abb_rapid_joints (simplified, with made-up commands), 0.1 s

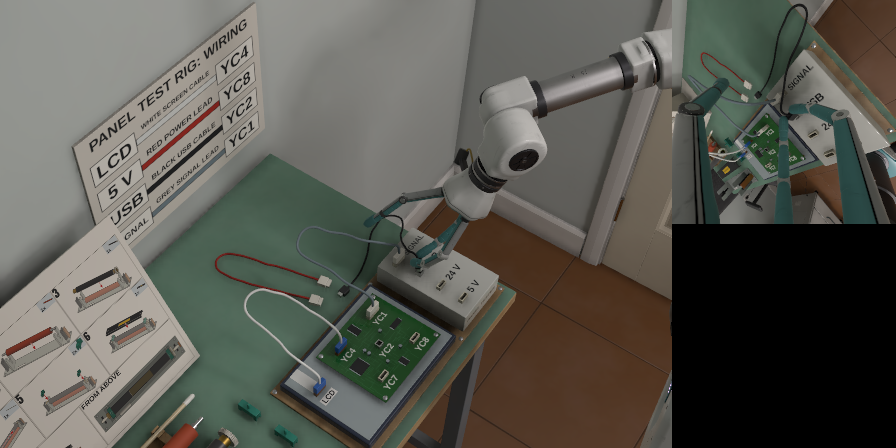R joints 101 77 -113 118 -98 49 39, 492 -245 88, 39 28 -88, -92 0 -40, 68, tips 0 -96 200, 14 7 200, -9 4 201. Torso joints 388. Base. Camera 142 731 1437, 29 -56 -78, -89 -46 0
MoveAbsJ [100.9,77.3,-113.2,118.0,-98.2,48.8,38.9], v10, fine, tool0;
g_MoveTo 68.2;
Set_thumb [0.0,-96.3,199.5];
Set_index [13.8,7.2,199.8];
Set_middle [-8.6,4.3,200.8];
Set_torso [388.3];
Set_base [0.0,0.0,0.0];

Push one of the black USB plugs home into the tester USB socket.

g_MoveTo 52.5;
Set_thumb [0.0,-95.5,199.3];
Set_index [8.8,5.2,199.8];
Set_middle [-3.6,5.3,198.8];
Set_base [0.0,0.1,0.0];
